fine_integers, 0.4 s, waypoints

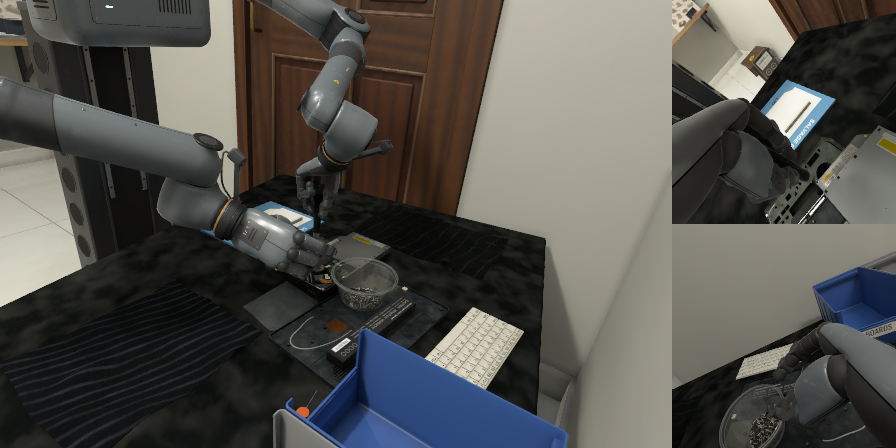R 546 -8 635, 30 81 -50, 94 -34 1, 9, tips 17 29 123, 25 64 125, 6 44 75, -13 40 67. L 414 154 613, 0 -1 -100, 95 -30 0, 8, tips 17 -34 123, 25 -58 124, 6 -59 124, -14 -43 56. Base. Camera 883 -468 960, -50 74 -44, 81 59 7
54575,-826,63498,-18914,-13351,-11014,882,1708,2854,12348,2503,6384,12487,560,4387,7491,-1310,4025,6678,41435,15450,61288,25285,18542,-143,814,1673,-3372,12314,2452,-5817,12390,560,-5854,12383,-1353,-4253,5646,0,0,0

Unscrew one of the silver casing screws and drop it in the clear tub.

54594,-822,63471,-18917,-13349,-11006,826,1701,2880,12344,2495,6396,12487,560,4328,7451,-1307,4077,6651,41302,15446,61077,22376,21955,-136,0,2215,-7072,10421,2248,-3770,11375,560,-4013,11309,-1340,-4239,5664,1,6,-2
